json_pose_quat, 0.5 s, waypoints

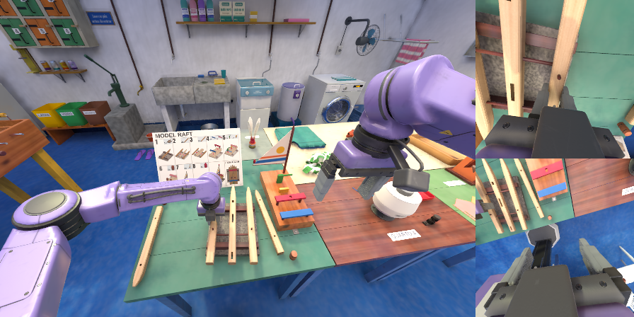R 349 -242 378, 0 0 -100, 0 -100 0, 94. L 469 77 66, 0 1 -100, 3 100 1, 25. Base. Head -2 39. Camera 136 -3 656, 77 -3 -63, -4 -100 0
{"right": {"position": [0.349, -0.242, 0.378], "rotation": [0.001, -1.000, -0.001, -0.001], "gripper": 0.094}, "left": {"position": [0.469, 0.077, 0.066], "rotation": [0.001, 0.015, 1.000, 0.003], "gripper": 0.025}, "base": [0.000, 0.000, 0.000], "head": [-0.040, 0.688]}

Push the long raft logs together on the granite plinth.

{"right": {"position": [0.368, -0.210, 0.317], "rotation": [0.039, -0.986, -0.163, -0.007]}, "left": {"position": [0.469, 0.077, 0.097], "rotation": [-0.003, -0.041, 0.999, -0.010], "gripper": 0.040}}
